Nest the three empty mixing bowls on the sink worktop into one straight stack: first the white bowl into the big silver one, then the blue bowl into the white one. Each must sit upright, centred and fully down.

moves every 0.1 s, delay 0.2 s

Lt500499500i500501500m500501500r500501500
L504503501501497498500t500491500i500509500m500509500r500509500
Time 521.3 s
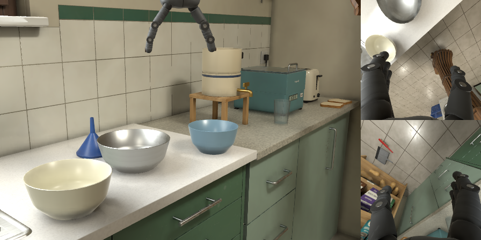C513 R676550558500600500401500490126t500425645i523574647m500574647r477574647e685519478 L500508476500600500599500510126t500576645i523426647m500426647r477426647e492437391

L510508504502493494500t500488500i500512500m500512500r500512500
L516513507502488490500t500489500i500511500m500511500r500511500
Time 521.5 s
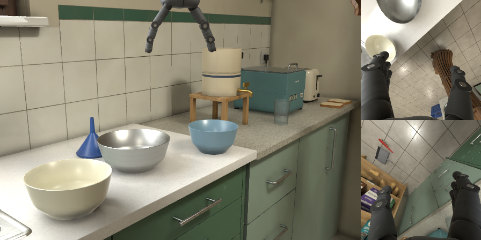C513 R676550558500600500401500490126t500425645i523574647m500574647r477574647e685519478 L500508476501600500599499511126t500575645i523427647m500427647r477427647e492437391

L522516510503482486500t500491500i500511500m500511500r500511500
L525517512503478483500t500493500i500511500m500511500r500511500
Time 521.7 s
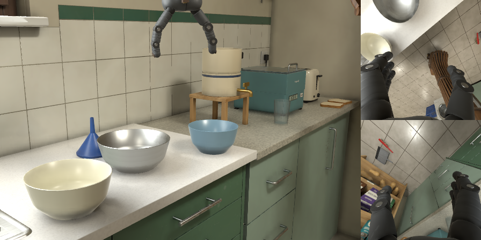C513 R676550558500600500401500490126t500425645i523574647m500574647r477574647e685519478 L503510477506600502598493518113t500567645i523436647m500436647r477436647e491438391

R500499499 L526516513502477481500t500494500i500511500m500511500r500511500
L525514513501476481500t500494500i500511500m500511500r500511500
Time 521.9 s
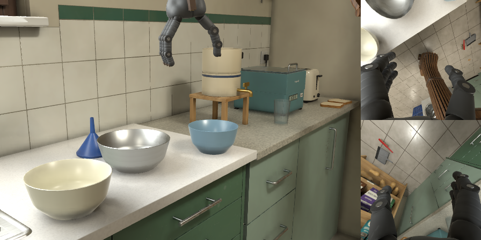C513 R676550558500600500401500490126t500425645i523574647m500574647r477574647e685519478 L509514479517598506593482532103t500562646i523441647m500441647r477441647e490440392

L524511513500476481500t500493500i500511500m500511500r500511500
L522509513498476481500t500492499i500511500m500511500r500511500
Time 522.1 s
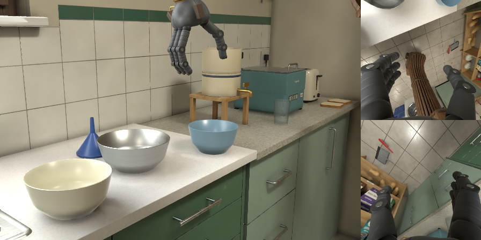C513 R676550558500600500401500490126t500425645i523574647m500574647r477574647e685519478 L515518483530595511582468548093t500559646i523448647m500448647r477448647e489444392

L520507514497476481500t500491499i500512500m500512500r500512500
L518504514497476481500t500490500i500512500m500512500r500512500
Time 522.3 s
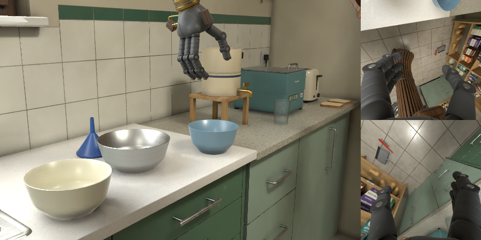C513 R676550558500600500401500490126t500425645i523574647m500574647r477574647e685519477 L520520486541590517566458563083t500556646i523455647m500455647r477455647e488448392

L515502514496476481500t500490500i500505500m500505500r500505500
L512501514495477481500t500490500i500505500m500505500r500505500
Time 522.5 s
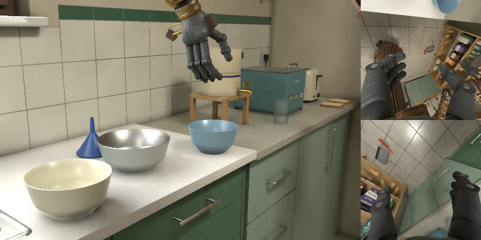C513 R676550558500600500401500490126t500425645i523574647m500574647r477574647e685519477 L525521489550584523546452575072t500551645i523461647m500461647r477461647e487450393

L510501514494477482500t500490500
L509500515494477481500t500489500
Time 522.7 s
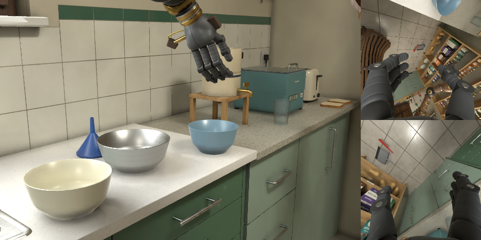C513 R676550558500600500401500490126t500425645i523574647m500574647r477574647e685519477 L528521492557577530524450583063t500546645i523465647m500465647r477465647e486454392

L507499515494477481500t500492499i500506499m500506499r500506499
L504498515493477481500t500497500i500501500m500501500r500501500
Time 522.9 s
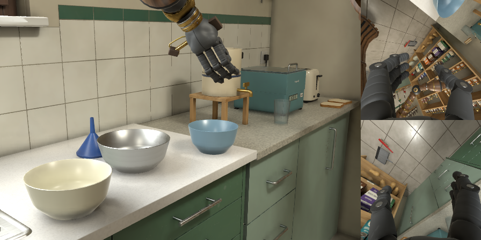C513 R676550558500600500401500490126t500425645i523574647m500574647r477574647e685519477 L530522496561570537502453588056t500540645i523467647m500467647r477467647e486456392

L501498516493478481500t500493498i500504499m500504499r500504499
L497500517494477481500t500498500i500498500m500498500r500498500
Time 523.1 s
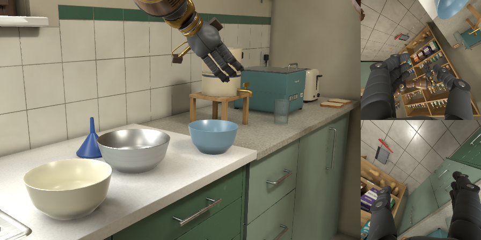C513 R676550558500600500401500490126t500425645i523574647m500574647r477574647e685519477 L532521499564563544479459589048t500535645i523470647m500470647r477470647e485460391

L493501518495476481500
L487503520498476483500e499530491
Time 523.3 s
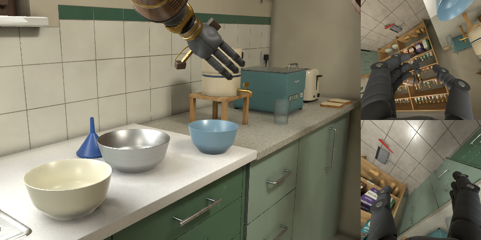C513 R676550558500600500401500490126t500425645i523574647m500574647r477574647e685519477 L531521503564556552458468585045t500533645i523470646m500470646r477470646e485461391

L479507522500474486500i500499500m500499500r500499500e500525493
L470510523503472490500e500514496
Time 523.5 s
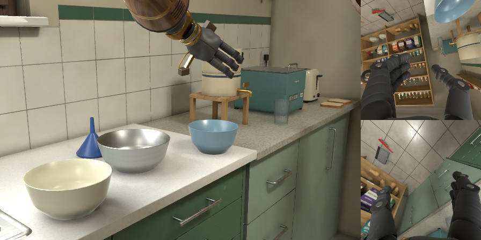C513 R676550558500600500401500490126t500425645i523574647m500574647r477574647e685519477 L530521508561549562439479577046t500533645i523469646m500469646r477469646e485467390

L462512522507471495500e500506498
L465511515507476500500e500504499
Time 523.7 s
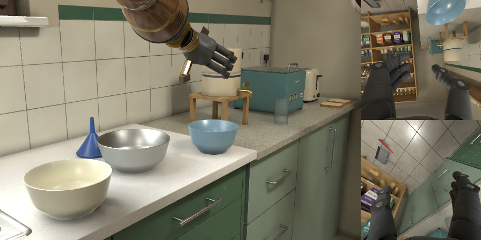C513 R676550558500600500401500490126t500425645i523574647m500574647r477574647e685519477 L524523513552543574423486562047t500533645i523468646m500468646r477469646e485473388

L476507508504485502500e500501500
L484503504503490502500e500501500
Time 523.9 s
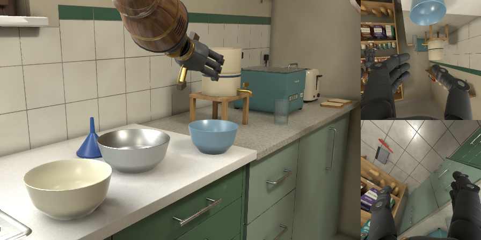C513 R676550558500600500401500490126t500425645i523574647m500574647r477574647e685519477 L515526518536537586411485544047t500533645i523468646m500468646r477468646e485475388

L486504502502491501500
L488504501501492501500
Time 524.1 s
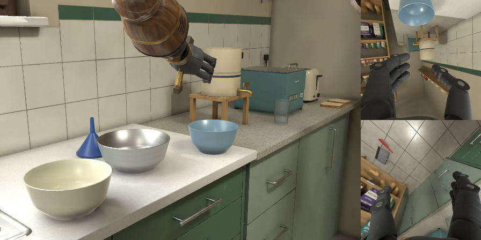C513 R676550558500600500401500490126t500425645i523574647m500574647r477574647e685519477 L510527519527535590408483535047t500533645i523468646m500468646r477468646e485475387

L493501501
hold
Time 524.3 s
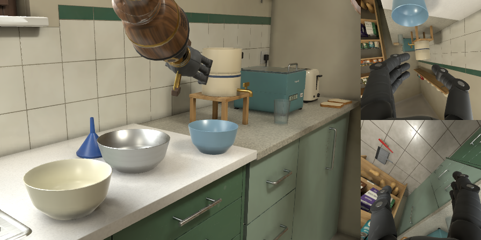C513 R676550558500600500401500490126t500425645i523574647m500574647r477574647e685519478 L507528520521534591406482529047t500533645i523468646m500468646r477468646e485476387

hold
hold
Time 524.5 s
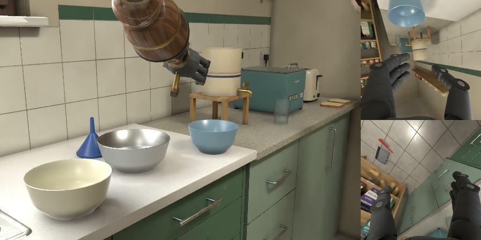C513 R676550558500600500401500490126t500425645i523574647m500574647r477574647e685519477 L506528520519534592405482527047t500533645i523468646m500468646r477468646e485478386

hold
L500499500501499499500
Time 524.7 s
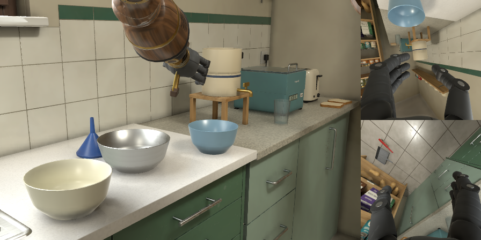C513 R676550558500600500401500490126t500425645i523574647m500574647r477574647e685519477 L506528520519534592405482527047t500533645i523468646m500468646r477468646e485477386

L499499500500497497500
L497498501500496495500
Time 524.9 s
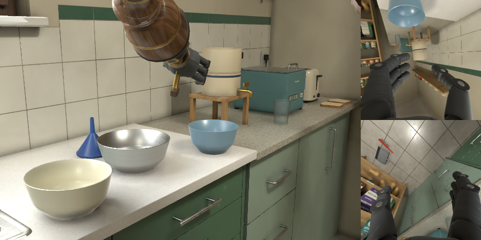C513 R676550558500600500401500490126t500425645i523574647m500574647r477574647e685519477 L506528520519534592405482526047t500533645i523468646m500468646r477468646e485477386

L496497502500494493500
L495496502500491490500
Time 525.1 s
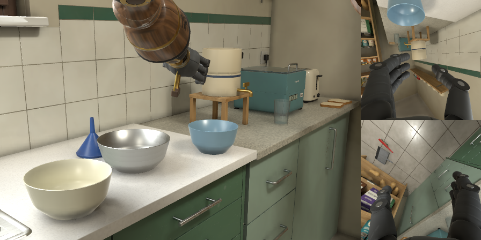C513 R676550558500600500401500490126t500425645i523574647m500574647r477574647e685519477 L505527520518534593404485524047t500533645i523468646m500468646r477468646e485478386

L494495502500489488500e501507499
L492495502501488486500e501507498
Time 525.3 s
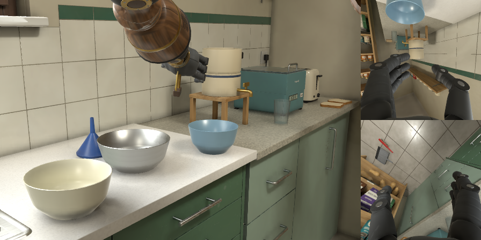C513 R676550558500600500401500490126t500425645i523574647m500574647r477574647e685519477 L504527521515533593402491518047t500533645i523468646m500468646r477468646e485480386

L491495502501486483500e501510498
L491495502501484481500e502512498
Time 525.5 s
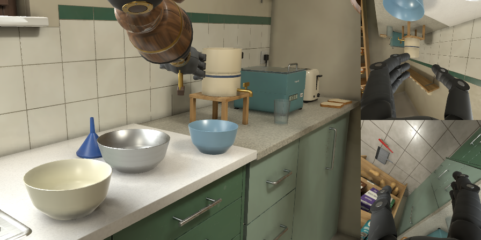C513 R676550558500600500401500490126t500425645i523574647m500574647r477574647e685519477 L503526521509531595400501510047t500533645i523468646m500468646r477468646e485481385

L490494501502483479500e502513498
L490494500503482477500e502515498
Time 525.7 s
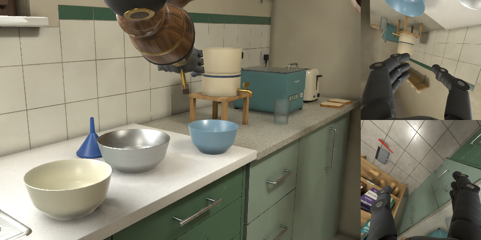C513 R676550558500600500401500490126t500425645i523574647m500574647r477574647e685519477 L500525522503530595401515498047t500533645i523468646m500468646r477468646e486483385

L490495499503481476500
L489496497504480474500
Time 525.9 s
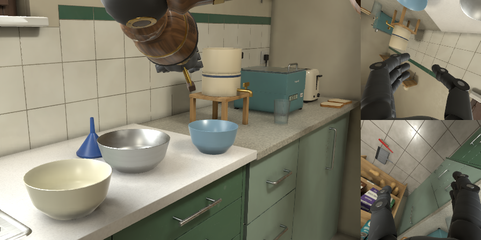C513 R676550558500600500401500490126t500425645i523574647m500574647r477574647e685519477 L498523522495528596406531486047t500533645i523468646m500468646r477468646e486486384

L488497495505479473500
L487500494505478472500
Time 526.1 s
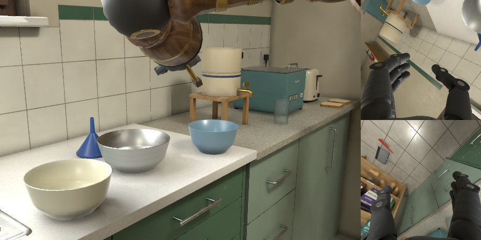C513 R676550558500600500401500490126t500425645i523574647m500574647r477574647e685519477 L495523522486528595417549473047t500533645i523468646m500468646r477468646e487489384

L486503492505477471500
L484506489505475471500
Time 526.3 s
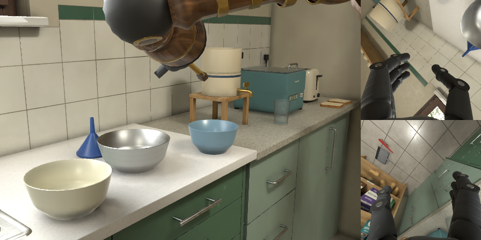C513 R676550558500600500401500490126t500425645i523574647m500574647r477574647e685519477 L492522521476529593435566463047t500533645i523468646m500468646r477468646e487492384

L481511485504473472500
L478517481504472472500
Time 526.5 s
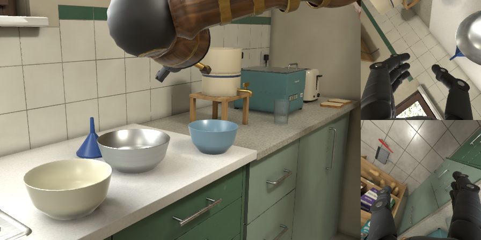C513 R676550558500600500401500490126t500425645i523574647m500574647r477574647e685519477 L489523519467532589460580456047t500533645i523468646m500468646r477468646e488496384

L476523476503470473500
L474527471501468474500
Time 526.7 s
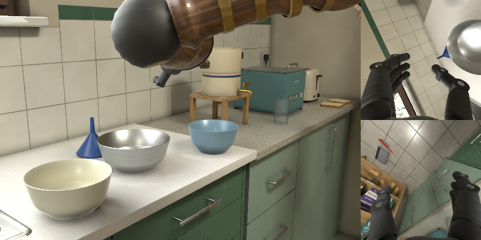C513 R676550558500600500401500490126t500425645i523574647m500574647r477574647e685519477 L484527515456538581488587453047t500533645i523468646m500468646r477468646e489500384

L474530466500467476500
L476533461498466478500
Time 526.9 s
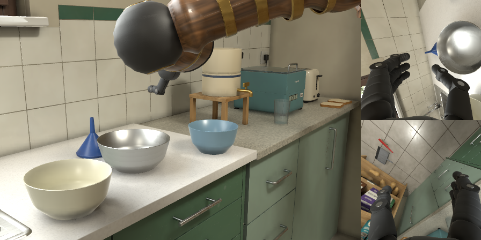C513 R676550558500600500401500490126t500425645i523574647m500574647r477574647e685519477 L478532509447547571518588455047t500533645i523468646m500468646r477468646e490502384

L479532458497466481500
L483528457497467484500
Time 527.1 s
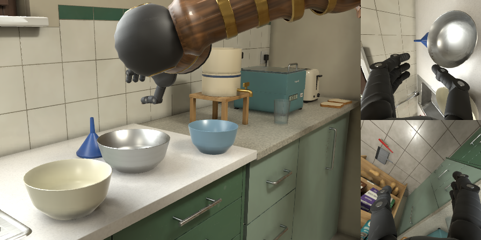C513 R676550558500600500401500490126t500425645i523574647m500574647r477574647e685519477 L472540501440557556544582463047t500533645i523468646m500468646r477468646e490503384

L488525458496469487500
L491522460495471489500
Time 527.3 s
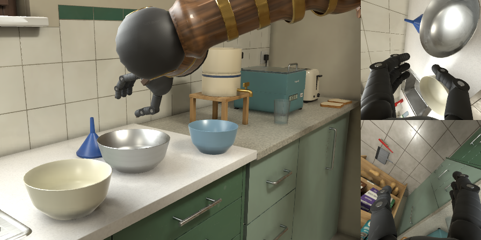C513 R676550558500600500401500490126t500425645i523574647m500574647r477574647e685519477 L468547491437567539563574475047t500533645i523468646m500468646r477468646e491504384

L494518463496474491500
L497514466496477493500
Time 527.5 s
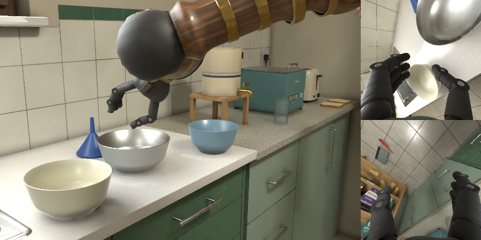C513 R676550558500600500401500490126t500425645i523574647m500574647r477574647e685519477 L465553482436574522574566489047t500533645i523468646m500468646r477468646e491504384

L499510470496479495500
L500508474496482496500
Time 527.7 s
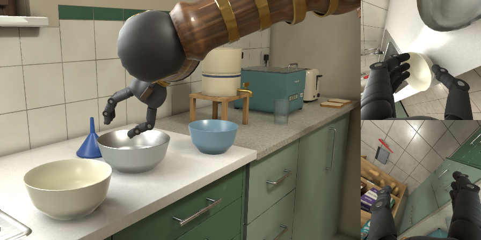C513 R676550558500600500401500490126t500425645i523574647m500574647r477574647e685519477 L464556473438578508579562502047t500533645i523468646m500468646r477468646e491505384

L501506479496486497500
L501504485497490498500
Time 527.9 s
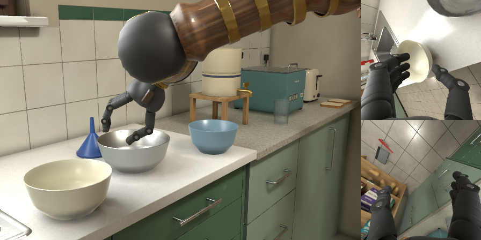C513 R676550558500600500401500490126t500425645i523574647m500574647r477574647e685519477 L464559467441581496580559513047t500533645i523468646m500468646r477468646e491505384

L501502490498493499500
L501500494499496500500
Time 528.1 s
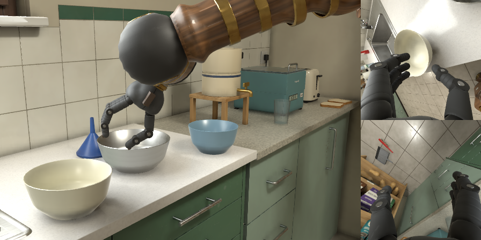C513 R676550558500600500401500490126t500425645i523574647m500574647r477574647e685519477 L464560463444582488579558519047t500533645i523468646m500468646r477468646e492506384

hold
L500499499
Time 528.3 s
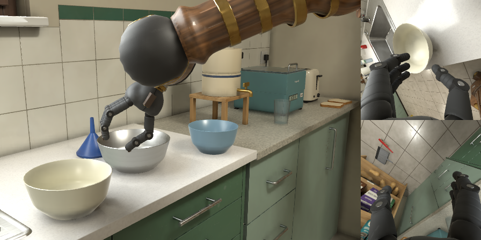C513 R676550558500600500401500490126t500425645i523574647m500574647r477574647e685519477 L465560461445582485579557522047t500533645i523468646m500468646r477468646e492506384

hold
hold
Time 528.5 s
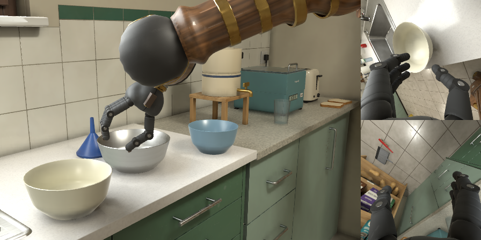C513 R676550558500600500401500490126t500425645i523574647m500574647r477574647e685519477 L465560460445582485579558522047t500533645i523468646m500468646r477468646e492506384

L498508499t500495500i500505500m500505500r500505500
L496517497
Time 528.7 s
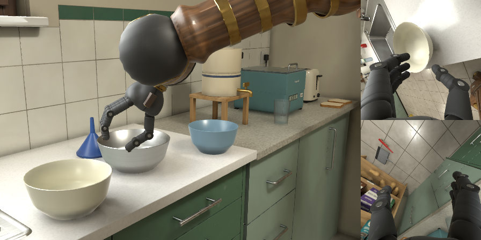C513 R676550558500600500401500490126t500425645i523574647m500574647r477574647e685519477 L465560460444582485579558522047t500533645i523468646m500468646r477468646e492506384

L494525496t500495500
L493530496t500495500i500505500m500505500r500505500
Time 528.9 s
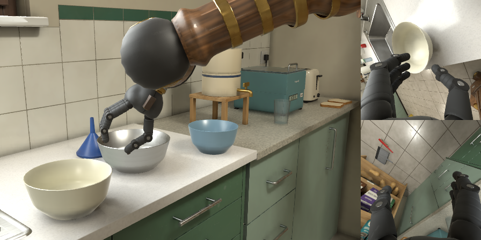C513 R676550558500600500401500490126t500425645i523574647m500574647r477574647e685519477 L464563460445582484579558522044t500531645i523470646m500470646r477470646e492507384

L494529497t500495500i500505500m500505500r500505500
L495524498500500500500t500495500
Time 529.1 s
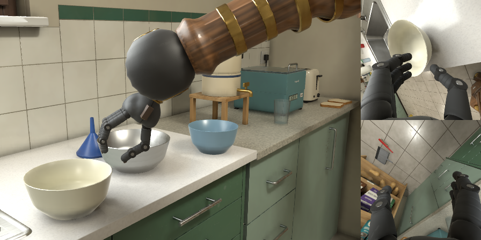C513 R676550558500600500401500490126t500425645i523574647m500574647r477574647e685519477 L462569459445582484579557522038t500529645i523473646m500473646r477473646e494511383

L496518499t500495500i500505500m500505500r500505500
L497512499t500495500i500504500m500504500r500504500
